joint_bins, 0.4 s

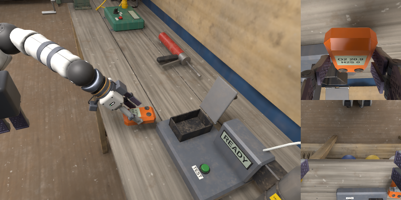R joints 170 15 83 73 -33 -114 68, 276 -54 333, 0 0 -100, 0 100 0, 120. L joints 142 47 65 108 78 58 -122, 543 186 100, 64 -11 -76, 16 99 -1, 64. Torso joints 400. Camera 383 -232 586, 33 65 -69, 92 -38 8

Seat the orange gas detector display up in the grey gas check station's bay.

128 128 128 128 128 128 128 255 129 77 137 65 151 143 126 106 128
